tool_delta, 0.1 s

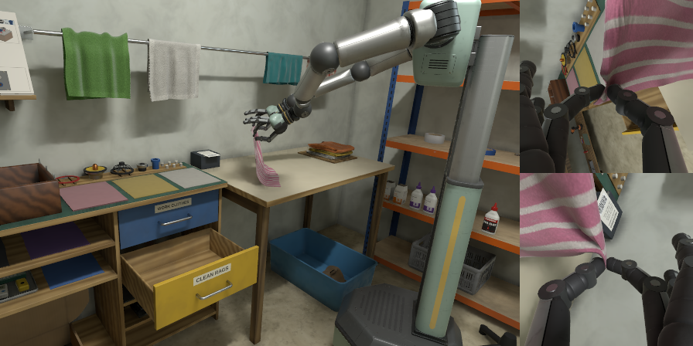R -7 286 1791, -81 58 4, -58 -81 4, 0, tips 0 -10 144, 23 78 145, 0 6 145, -23 78 145. L 4 289 1516, -79 58 18, 59 81 0, 0, tips 0 10 145, 23 -82 143, 0 -8 146, -23 -82 143. Base. Camera 1286, 2 29 96, 100 -6 0

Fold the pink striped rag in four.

R499508496500501500500t500510495i500500499m500486493r500501500 L501494495500500500500t500495498i500500500m500506497r500501500 B500500500
